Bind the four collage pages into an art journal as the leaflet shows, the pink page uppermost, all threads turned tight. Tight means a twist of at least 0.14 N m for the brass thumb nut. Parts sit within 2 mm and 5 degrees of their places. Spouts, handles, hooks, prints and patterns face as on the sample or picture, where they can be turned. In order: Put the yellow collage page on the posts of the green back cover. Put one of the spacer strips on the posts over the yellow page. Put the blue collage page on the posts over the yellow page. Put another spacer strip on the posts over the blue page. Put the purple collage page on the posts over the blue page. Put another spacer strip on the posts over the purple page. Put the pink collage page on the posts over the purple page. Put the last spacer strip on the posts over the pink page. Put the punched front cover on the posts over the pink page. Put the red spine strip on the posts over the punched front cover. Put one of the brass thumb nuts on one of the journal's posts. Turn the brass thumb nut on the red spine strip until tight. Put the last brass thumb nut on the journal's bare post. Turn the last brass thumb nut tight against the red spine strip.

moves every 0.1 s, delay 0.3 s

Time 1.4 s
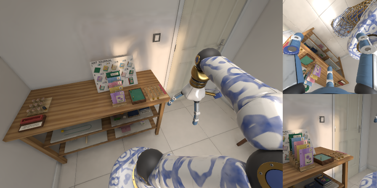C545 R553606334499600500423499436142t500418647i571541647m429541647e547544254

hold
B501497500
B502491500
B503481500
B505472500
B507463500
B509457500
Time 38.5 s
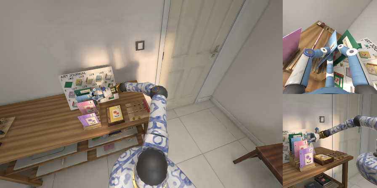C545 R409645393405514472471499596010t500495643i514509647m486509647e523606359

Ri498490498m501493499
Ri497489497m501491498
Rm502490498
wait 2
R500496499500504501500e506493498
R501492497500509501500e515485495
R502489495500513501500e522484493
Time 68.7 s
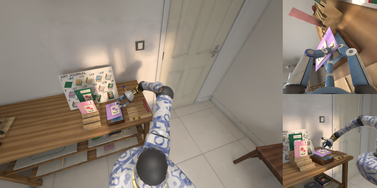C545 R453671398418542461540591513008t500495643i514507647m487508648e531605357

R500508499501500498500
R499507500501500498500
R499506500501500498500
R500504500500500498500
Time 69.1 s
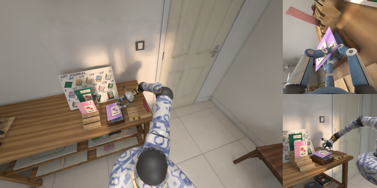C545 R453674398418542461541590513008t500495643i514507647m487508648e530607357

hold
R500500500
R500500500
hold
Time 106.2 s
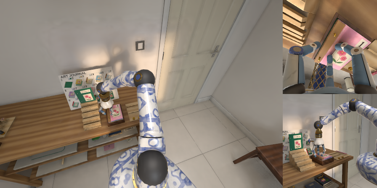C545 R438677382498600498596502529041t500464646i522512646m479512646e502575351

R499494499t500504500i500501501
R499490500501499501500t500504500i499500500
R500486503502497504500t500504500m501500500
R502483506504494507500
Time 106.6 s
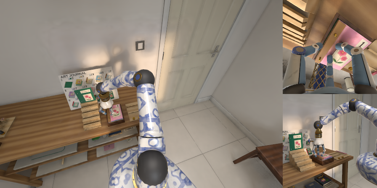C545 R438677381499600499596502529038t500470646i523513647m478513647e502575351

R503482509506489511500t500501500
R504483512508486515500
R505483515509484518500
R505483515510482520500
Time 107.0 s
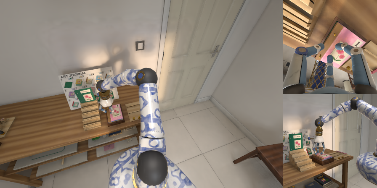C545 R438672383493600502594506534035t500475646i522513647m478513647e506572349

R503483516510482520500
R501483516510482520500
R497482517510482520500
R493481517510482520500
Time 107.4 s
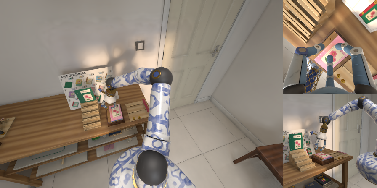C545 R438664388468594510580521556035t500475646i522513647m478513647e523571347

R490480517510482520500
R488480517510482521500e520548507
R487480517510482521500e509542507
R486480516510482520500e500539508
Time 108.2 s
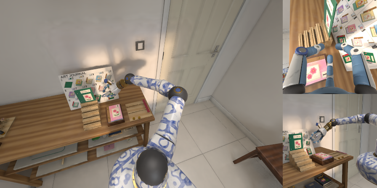C545 R431646402418557503523528593035t500475646i522513647m478513647e545602351

R480493502510483519500e465506512
R481495501510485517500e463505510
R485495500508489514500e466503509
R490496500505492510500e475502504
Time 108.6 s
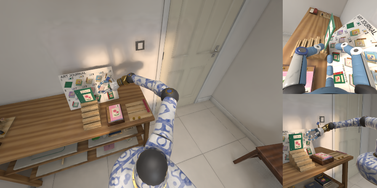C545 R423640406406532486490516598035t500475646i522513647m478513647e535607356

R495498499e485502504
hold
R500500499500500500500
hold
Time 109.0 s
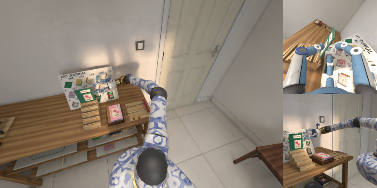C545 R417637406405515472472501596035t500475646i522513647m478513647e522609359

R499500500t500502500i497498500m503498500
R495501498t500505500i496497500m505497500
R490502497i496497500
R486503496499500501500t500505500i496498500m504497500e489497501
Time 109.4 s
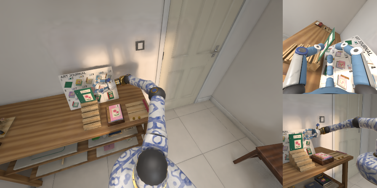C545 R416637406405514471471500596035t500475646i522513647m478513647e521609360

R485502496t500502499i496498498m504497498e486494502
R486501495t500508497i489494495m511493495e490495501
R488502496t500502500i497498499m503498499e492496500
R490501496t500505498i493496497m507496497e493496500
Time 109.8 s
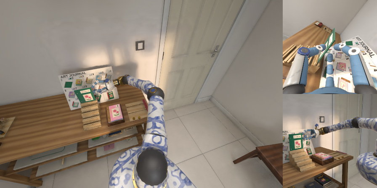C545 R413638405405513471471501596024t500480646i518510647m483510647e518609360

R493500498t500497502i505503503m494503503e494496500
R497500499
hold
hold
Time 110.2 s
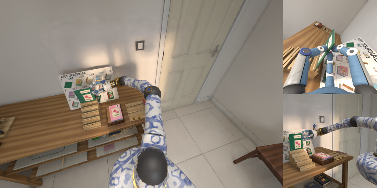C545 R407639403405513471471501596011t500485645i511507644m490506644e514607360

Rm499501500
Rt500507501i498499500m502499500
Rt500514495
Rt500515494
Rt500516491
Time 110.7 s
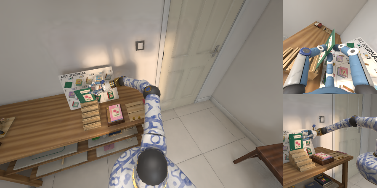C545 R406639403405513471471501596020t500482647i516509647m484509647e513607360

Rt500515492i499498500m502499500
Rt500515490i498496499m502497499
Rt500515490i498493499m503495499
Rt500515489i498490498m503492497
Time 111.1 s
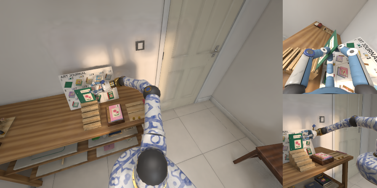C545 R406639403405513471471501596011t500494644i514510647m486509647e513607360

Ri497488498m503490497
Ri496488497m503489496
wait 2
R500496499500504500500
R501492497500509500500
R502488496500513500500
R504487495500514500500
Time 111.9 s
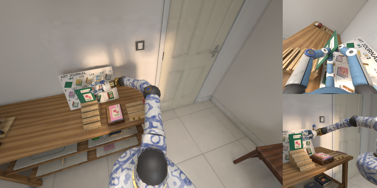C545 R406639403405513471471501596009t500496643i513509648m486509647e514607360

R505488496498514499500
R508488497496514498500i500498498m500498499
R516489500491511496500i502498499m500498500
R523491503486507495500i503497498
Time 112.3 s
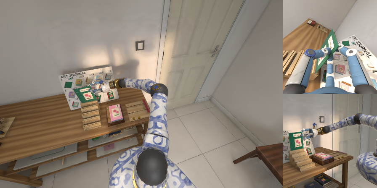C545 R407635402402513487487501599008t500496643i513509648m486509647e525601358

R530496506480504493500t500511492i502492498m501494499
R534502507476502492500t500510493i500490497
R537510504475501491500i497489498m501494499
R538518501474501490500
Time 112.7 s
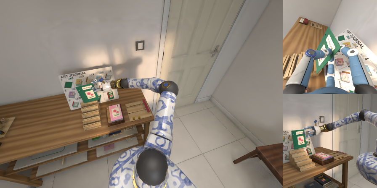C545 R413631402402518502504514599010t500499641i514512647m486513647e534592353

R537524498474501489500
R537528497474501488500
R537529496474501488500e503505501
R537529496474501489500e510515503
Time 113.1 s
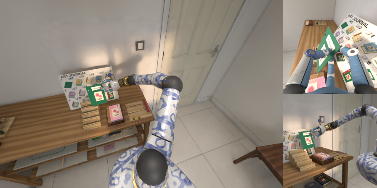C545 R428635404404529496511547588009t500499641i514511647m486513647e535582350

R537529496474501489500e508517504
R536528496475501488500e505517505
R535528495475501488500e503519505
R534529496476502489500e503523506
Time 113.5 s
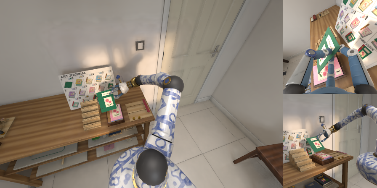C545 R444647402410540485522574564009t500499641i514511647m486513647e536584350

R530527497478502490500e502524506
R526524497481501492500
R519519497486500494500
R513514498491500495500
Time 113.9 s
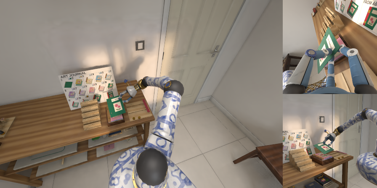C545 R459659399416545471536587534009t500499641i514510647m486513648e539592351

R507507499495500497500
hold
hold
hold
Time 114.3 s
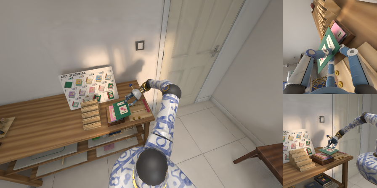C545 R468667398420546462544589514009t500499641i514510647m486513648e538599354

hold
R492499500500501500500
R483500499499502500500
R477500499498502500500
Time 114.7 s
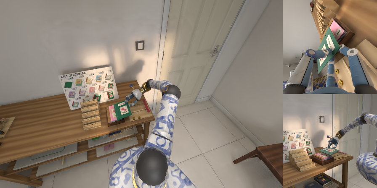C545 R469668398420546461545589512009t500499641i514510647m486513648e538600354

R475501499498502500500
R476501500499502500500
R478501500499502501500
R483502501
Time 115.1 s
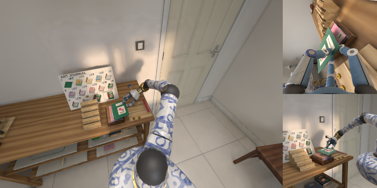C545 R463668398419545462545589510009t500499641i514510647m486513648e536600355

R488504500
R494504500
R497504500
R499505500
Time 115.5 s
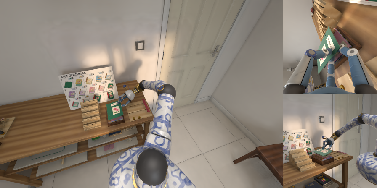C545 R454669398418544463545589508009t500499641i514510647m486513648e532601356

R500506500
R500505500500500499500
R500505500
R500504500500500499500
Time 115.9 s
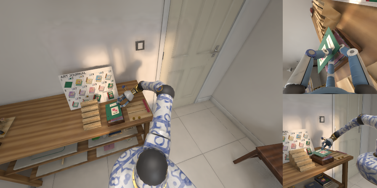C545 R452671398418544463545589508009t500499641i514510647m486513648e531603357

R500503500
hold
hold
R500500500
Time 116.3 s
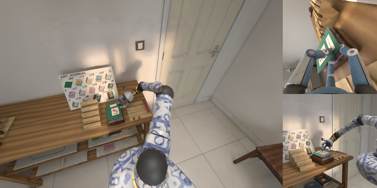C545 R452673398419545463546589508009t500499641i514511647m486513648e530604357

hold
Rt500508494i500498499m501496499
Rt500503498i500499500m500498500
Rt500499500i501500500m499500500
Rt500498500m498500500
Rt500498500i502500500m498501500
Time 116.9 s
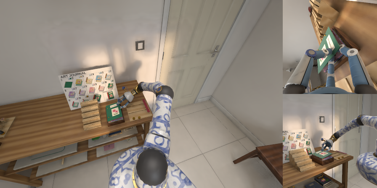C545 R452674398419545463546589508009t500499641i514511647m487514648e530604357

Rm498501500
Ri502500500
R501500500m499500500
R502500500
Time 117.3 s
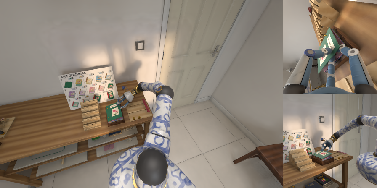C545 R452674398419545463546589508014t500496642i515512647m485515648e530604357

R504500501m501499500
R505500502m501499500
R507501502
R508501502
R508501503
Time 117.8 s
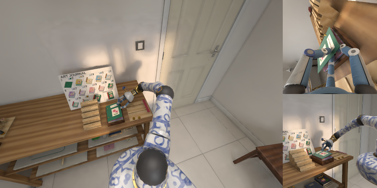C545 R453674398419545463546589508015t500496641i517512647m484515648e531604357

R509500503501500499500
R512499503501500498500
R516499503502500496500
R522498505504500491500t500499500
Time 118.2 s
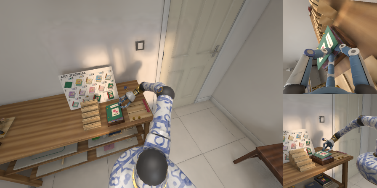C545 R456674399419545463546589508014t500496641i517512647m485515648e532605357

R529496506506500485500t500493503i499498500m500497500e511478492
R537495506509500480500t500490504i498497499m500496499e516473489
R541496507510500478500t500491504m500495499e513470487
R541498507511500477500t500494502e509470488
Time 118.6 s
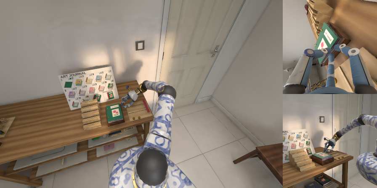C545 R462674401422552465552585511014t500496641i517512647m485514648e533602356

R541501507511501477500i499499500e508473488
R540504507510501477500t500498501e505478489
R539507507510500477500e503483491
R538508507510500477500e503485492
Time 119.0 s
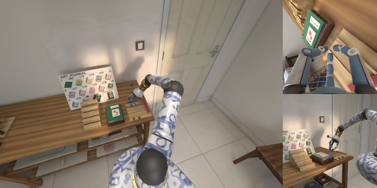C545 R480674404442577474575563521018t500486646i515509647m485510647e539590351

R538509507510500478500t500499500e502487493
R535509506509500480500e502490494
R531508505508500482500e502494496
R524506504507501485500e503497497
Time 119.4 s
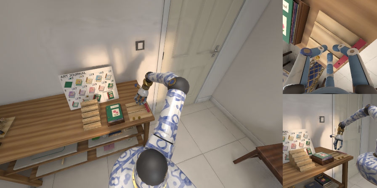C545 R497677407470594487591533527018t500484647i515509647m485509647e542582347

R516505503505501490500e503500499
R507503501502500495500e501501500
hold
R500500499500500499500
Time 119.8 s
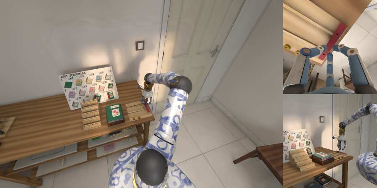C545 R511680409495600498596505529019t500483646i514509647m485509647e543580345

hold
hold
Rt500492500i496497501m505497501
Rt500493499i496497500m505497500
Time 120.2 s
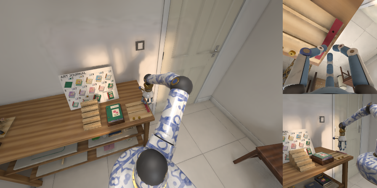C545 R513681409500600500596500529019t500483646i514509647m485509647e543580345

Rt500492499i495497500m505497500
Rt500490500i495497499m505497499
Rt500489501
Rt500488501
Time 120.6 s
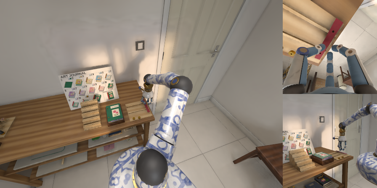C545 R513681409500600500596500529018t500477646i512507647m489507647e543580345

hold
hold
Rt500498500
hold
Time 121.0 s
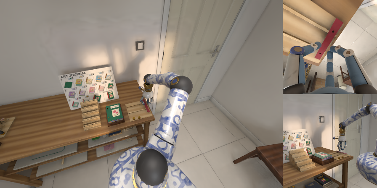C545 R513681409500600500596500529020t500464647i508504647m492505647e543580345

hold
R500503500
R500507501e504508502
R500510501e506512503
R500510500e506511502
R500508500
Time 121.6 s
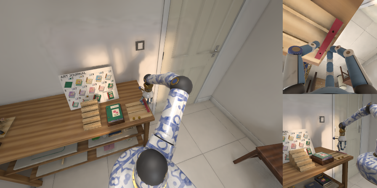C545 R513682409500600500596500529022t500461647i508504647m492505647e543580345

R500506500
R500506500
R500505500
R500503500
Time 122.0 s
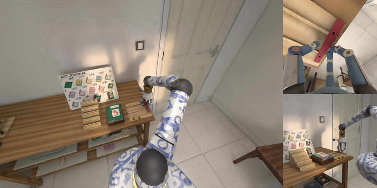C545 R513686409500600500596500529022t500461647i508504647m492505647e545584346

R500502500
hold
hold
hold
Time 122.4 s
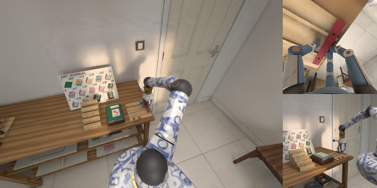C545 R513688410500600500596500529022t500461647i508504647m492505647e545586346

Rt500505500i496498500m504497500
hold
Rt500505500
Rt500505500
Rt500505500
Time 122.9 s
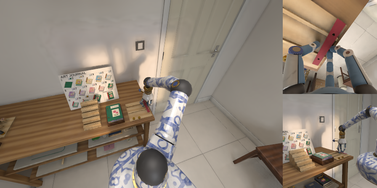C545 R513688410500600500596500529019t500463647i507504647m493504647e545586346

Rt500502500i496498498m505498498
Rt500504498i492496495m509496495
Rt500507497i488493492m513493492
Rt500509497i486493492m514493491
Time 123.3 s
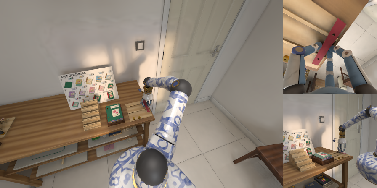C545 R513688410500600500596500529016t500467647i507503648m493503648e545586346

hold
hold
hold
hold
